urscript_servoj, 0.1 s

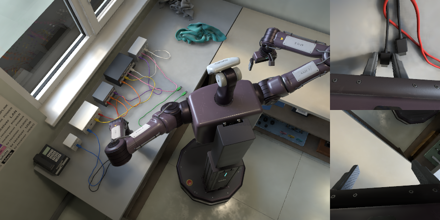R joints 3 121 4 135 -71 26 139, 329 -335 233, 0 0 -100, 0 100 0, 110. L joints 63 124 -108 123 -47 -7 18, 144 494 14, 0 0 -100, 91 41 0, 29. Torso joints 706. Base. Camera -437 278 1561, 43 -2 -90, -22 -97 -8
servoj([0.0471, 2.1105, 0.0671, 2.3501, -1.2469, 0.4550, 2.4310]) # right
rq_move(0) # right
servoj([1.0916, 2.1659, -1.8812, 2.1461, -0.8207, -0.1300, 0.3057]) # left
rq_move(188) # left
set_torso([0.706])
set_base([0.000, 0.000, 0.0000])

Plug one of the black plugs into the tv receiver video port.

servoj([1.0913, 2.1651, -1.8803, 2.1483, -0.8213, -0.1336, 0.3081]) # left
rq_move(255) # left
set_base([0.000, 0.000, 0.0001])
